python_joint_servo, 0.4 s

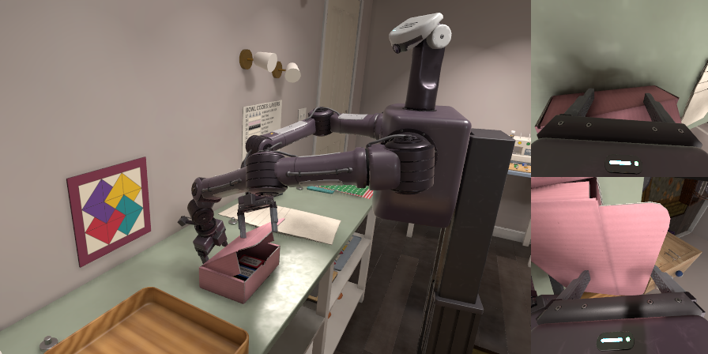R joints 89 21 -102 82 -57 31 80, 479 41 997, -31 51 -80, -90 11 42, 110. L joints 82 9 -117 45 -49 32 -51, 625 41 879, -6 -39 -92, -12 -91 39, 91. Torso joints 814. Base. Camera 137 983 1517, 31 -90 -32, -94 -34 4
right.servo_j([1.548, 0.369, -1.780, 1.426, -0.999, 0.544, 1.389])
right.gripper.move(0.110)
left.servo_j([1.439, 0.166, -2.043, 0.790, -0.849, 0.563, -0.892])
left.gripper.move(0.091)
torso.move(0.814)
base.move(0.000, 0.000, 0.000)

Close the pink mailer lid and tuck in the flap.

right.servo_j([1.546, 0.433, -1.811, 1.644, -0.891, 0.157, 1.389])
left.servo_j([1.435, 0.160, -2.046, 0.784, -0.852, 0.572, -0.885])
left.gripper.move(0.090)
